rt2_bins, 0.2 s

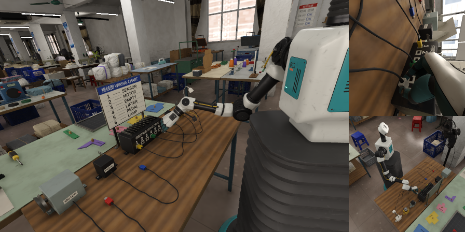R 584 -329 46, 58 -23 -78, 40 92 2, 7, tips 13 30 124, 16 59 125, 6 45 63, -10 42 56, -22 42 51. Base. Camera 331 511 563, 19 -88 -43, -98 -17 -9

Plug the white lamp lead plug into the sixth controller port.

0 128 127 127 128 128 128 255 128 128 128 128 128 128 128 128 128 128 128 128 128 128 128 128 128 128
